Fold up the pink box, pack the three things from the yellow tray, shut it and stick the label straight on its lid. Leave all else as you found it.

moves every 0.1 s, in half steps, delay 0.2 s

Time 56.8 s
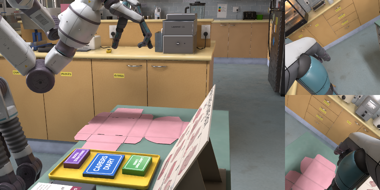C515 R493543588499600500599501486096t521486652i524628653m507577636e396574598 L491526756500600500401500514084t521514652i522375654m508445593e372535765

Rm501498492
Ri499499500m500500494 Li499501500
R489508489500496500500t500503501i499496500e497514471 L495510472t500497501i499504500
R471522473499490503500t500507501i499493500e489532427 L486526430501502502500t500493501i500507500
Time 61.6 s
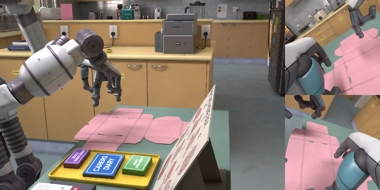C515 R469594565494600495562507578068t521498653i521618655m508554592e363585511 L456594614531595497406531513039t522482643i522402645m508445593e370580721

R547544541504462494500 L473558483495496467500e426504494
R547546539504464494500 L479562485495496472500e442504492
R537554532505472496500 L487564490497498482500
R525564522504480498500 L493562494499500492500
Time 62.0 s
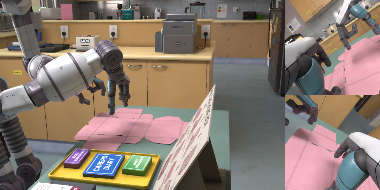C515 R479604574498600498537503593068t522498653i521618655m508554592e373583513 L451605610554584496416554508039t522482643i522402645m508445593e353581721

R513554510 L501554497
R503546503 L502556499
R498536501 L502556499e502502495
R499524498 L502552499e505502496
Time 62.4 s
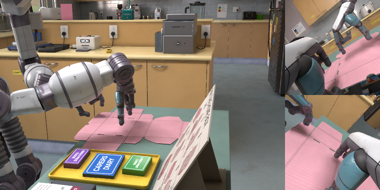C515 R484614578499600499526501597068t522498653i521618655m508554592e379582517 L450616609559581496420559507039t522482643i522402645m508445593e347582719

R502518499 L503532501
R500518500500498500500
R500516500
R500516500
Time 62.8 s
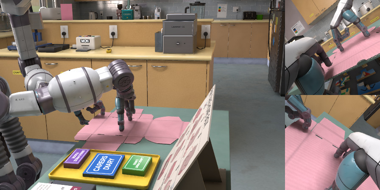C515 R484621578500600500526500597068t522498653i521618655m508554592e377583517 L451626609559581496420559507039t522482643i522402645m508445593e347583717

R500516500
Rt499501500 L500502500
R499516498
hold
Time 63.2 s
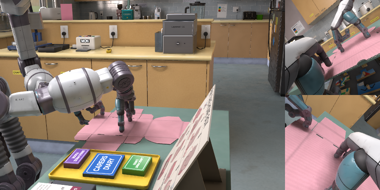C515 R484622578500600500525500597069t522497653i521618655m508554592e378583518 L450626609559581496420559507039t522482643i522402645m508445593e347583717

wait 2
Ri501501500 L506498498
L508498499
Rt500502500 L506498500
hold
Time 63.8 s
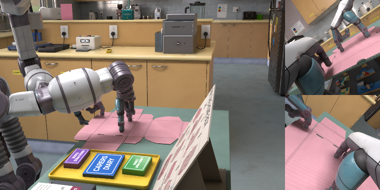C515 R484622578500600500525500597069t521497653i521618655m508554592e377583517 L450626609559581496419559507039t522482643i522402645m508445593e347583717

Rt499502500
hold
L512498497
L526498495
L538500493
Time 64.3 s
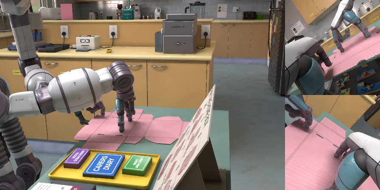C515 R484622578500600500525500597069t521497653i521618655m508554592e377583517 L451626609559581496419559507039t522482643i522402645m508445593e347583717

R500516500500500500500 L542500491
L536494492499500503500
L524484494498500505500e525502498
Rt499503501 L518472497500500511500
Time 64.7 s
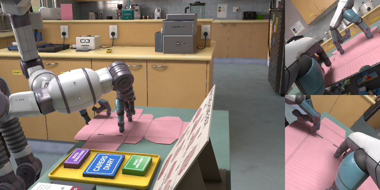C515 R484622578500600500525500597069t521497653i521618655m508554592e377583517 L458626608559581496419559507039t522482643i522402645m508445593e351584715

L517464499501500519500
L521460498502498525500t500498500
L528464499503496529500t501493499i501505499m500500499
L533474497502494532500t501486497i501512498m500501496
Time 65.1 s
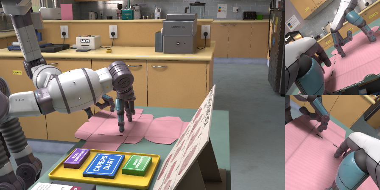C515 R484622578500600500526500597069t521497653i521618655m508554592e377583517 L461620607550586496414550506040t522484643i522402645m508445593e356585714

L538484497501492532500t502477494i503521495
Rt500503500 L542490496501488532500t503477495i502518496m500500496e559512456
Ri503498501 L544492492502486530500t504475494i502516495m500500496
Ri504497501 L549494488500484526500t504501496i500491497m500500503
